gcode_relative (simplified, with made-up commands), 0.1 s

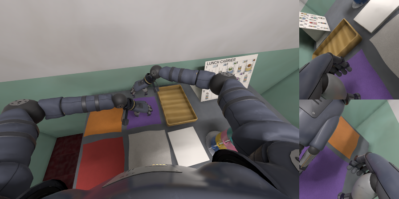R 562 -10 101, 10 0 -100, -1 100 0, 56, tips 15 12 125, 21 84 126, 4 82 125, -12 83 121, -27 85 109. L 421 -13 72, 12 0 -99, -1 100 0, 53, tips 15 -12 125, 21 -80 125, 4 -81 125, -12 -83 122, -27 -89 109. Base. Head -9 54. Camera 122 -11 657, 58 -9 -81, -15 -99 0

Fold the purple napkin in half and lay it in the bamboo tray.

T1 G91 G1 X-0.1 Y0.3 Z-14.5 A0.0 B0.0 C0.0 S51.1
T1 M100 (thumb) 0.0 -6.4 0.0
T1 M100 (index) 0.0 1.2 0.0
T1 M100 (middle) 0.0 1.8 0.0
T2 G91 G1 X0.6 Y0.2 Z-8.6 A0.0 B0.0 C0.0 S55.0
